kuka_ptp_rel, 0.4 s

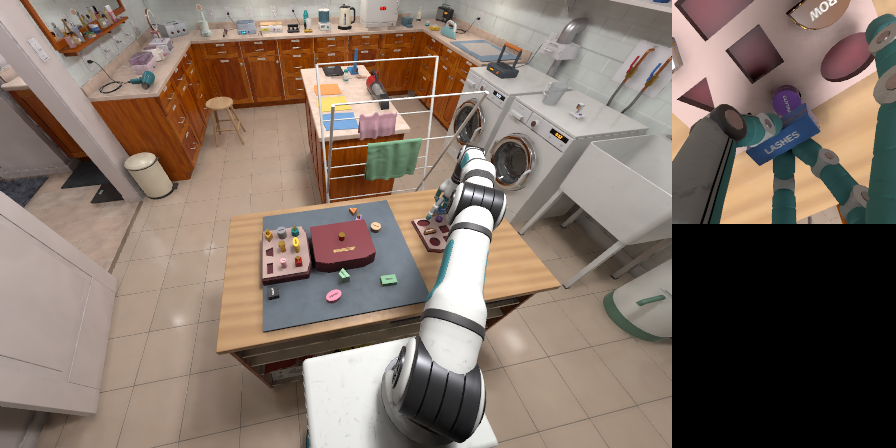R joints 35 71 40 2 71 -40, 663 -414 78, -1 5 -100, 100 7 -1, 14, tips 0 -16 147, 90 -30 145, 8 12 145, -9 12 145, -89 -29 145. Torso joints 756. Base. Camera 20 167 840, 64 -12 -76, -19 -98 0

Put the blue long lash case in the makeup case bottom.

PTP_REL {A1 -0.18, A2 -0.47, A3 0.74, A4 -0.11, A5 -0.35, A6 0.20}
GRIP(0.0)
SET_base({forward -1.5, left -54.7, turn_left 0.00})
